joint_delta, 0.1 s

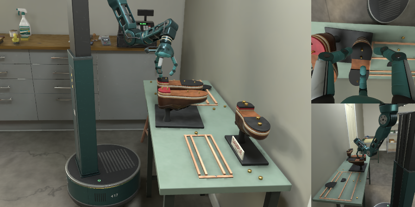R joints 60 25 92 -39 -102 -118, 240 -417 217, 0 1 -100, 72 69 1, 62, tips 0 -39 153, 34 19 152, -34 20 152. Torso joints 822. Base. Camera -408 -1746 657, 38 84 -39, 91 -40 3

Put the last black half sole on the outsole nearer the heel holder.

R467496561522458520503t500497500i503501500m498501500 B500500500
